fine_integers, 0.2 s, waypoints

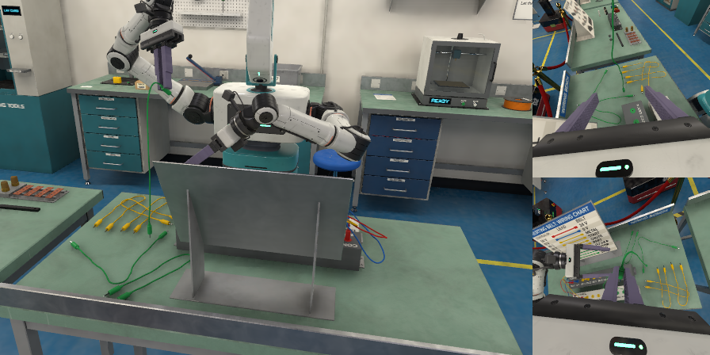R 396 -216 480, 46 19 -87, -30 -89 -35, 12. L 477 -106 295, -10 -76 -64, -99 12 1, 109. Base. Camera 1547 274 725, -91 -15 -39, -18 98 3
39558,-21626,48023,-27362,5434,-6128,1239,47710,-10553,29495,15789,-17816,7316,10900,0,0,0

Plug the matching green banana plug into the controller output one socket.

39563,-21604,51420,-27358,5431,-6180,0,47679,-10513,29518,15806,-17821,7324,10900,-8,7,1
